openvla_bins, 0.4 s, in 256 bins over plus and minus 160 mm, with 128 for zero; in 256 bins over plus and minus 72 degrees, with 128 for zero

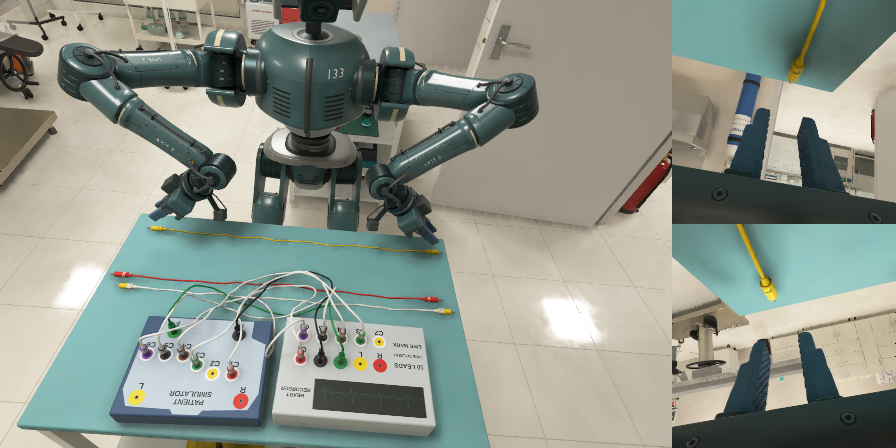R -417 -32 873, -81 38 44, -5 71 -70, 26. L 231 25 899, 65 55 52, 3 -70 71, 26. Base. Camera 708, 9 -70 -71

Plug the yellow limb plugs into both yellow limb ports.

124 141 148 129 127 128 59 127 141 145 128 129 127 59 128 128 128
